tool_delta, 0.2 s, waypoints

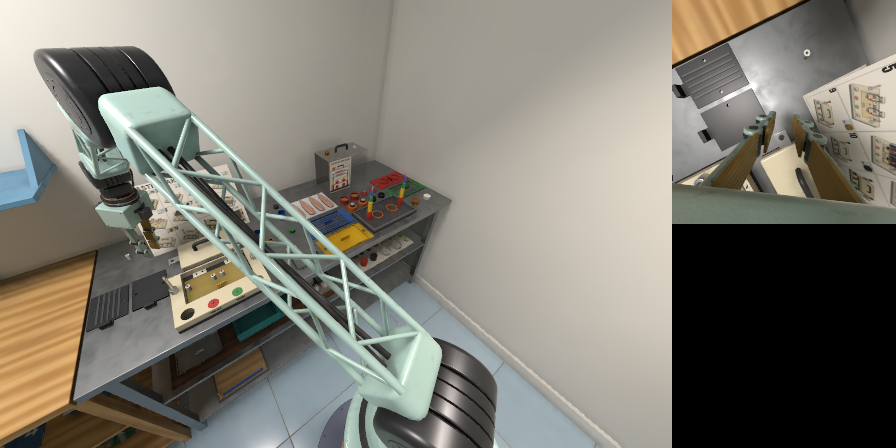R -727 638 609, -17 99 3, 0 -3 100, 34. Base. Camera 743, 0 64 76, 100 0 0

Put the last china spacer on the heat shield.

R561514514499509508500
